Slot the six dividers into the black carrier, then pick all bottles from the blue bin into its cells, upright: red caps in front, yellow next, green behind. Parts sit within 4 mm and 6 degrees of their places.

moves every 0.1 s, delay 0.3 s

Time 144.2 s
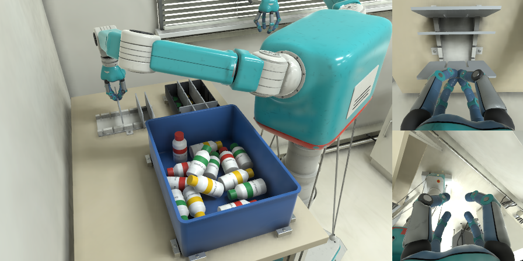C537 R571621586503600500599497516042t500472623i527500623m500528623r472500623e637584608 L426644490500600500589500454003t500508622i508500623m500491623r492500623e462579428

L546487510500470500500e506482494
L549494511500468500500
L550498511500467500500
L550499511500466500500
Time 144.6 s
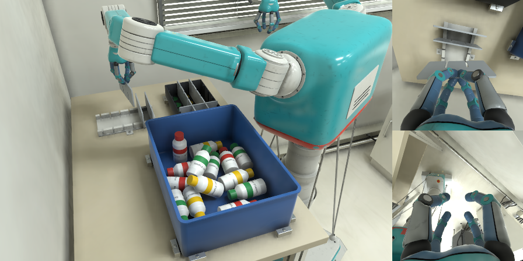C537 R571621586503600500599497516042t500472623i527500623m500528623r472500623e637584608 L437630492500600500597500476003t500508622i508500623m500491623r492500623e464571426

L550499511500466500500
L550498511500467500500
L550498511501467500500
L550498511501466500500e506486516
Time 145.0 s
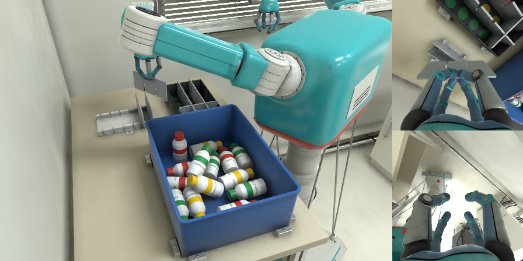C537 R571621586503600500599497516042t500472623i527500623m500528623r472500623e637584608 L458630497499600500597501525003t500508622i508500623m500492622r492500623e466566426

L550499511500466500500e508484521
L548500510500468500500
L538506508500475499500
L526512505501482499500
